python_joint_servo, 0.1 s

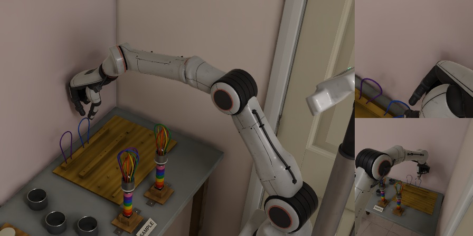R joints 9 34 72 -2 44 -26, 822 -78 159, -1 0 -100, 100 1 -1, 2, tips 22 50 176, 22 83 178, 9 62 105, -14 57 94, -30 55 85. Torso joints 510. Base. Camera -148 1135 1395, 36 -69 -63, -86 -50 6
arm.servo_j([0.159, 0.601, 1.256, -0.037, 0.766, -0.461])
arm.gripper.move(0.002)
arm.move_thumb(0.022, 0.050, 0.176)
arm.move_index(0.022, 0.083, 0.178)
arm.move_middle(0.009, 0.062, 0.105)
arm.move_ring(-0.014, 0.057, 0.094)
arm.move_little(-0.030, 0.055, 0.085)
torso.move(0.510)
base.move(0.000, 0.000, 0.000)

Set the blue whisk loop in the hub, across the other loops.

arm.servo_j([0.158, 0.598, 1.262, -0.036, 0.757, -0.460])
arm.move_thumb(0.021, 0.050, 0.176)
arm.move_ring(-0.014, 0.058, 0.093)
arm.move_little(-0.030, 0.056, 0.085)
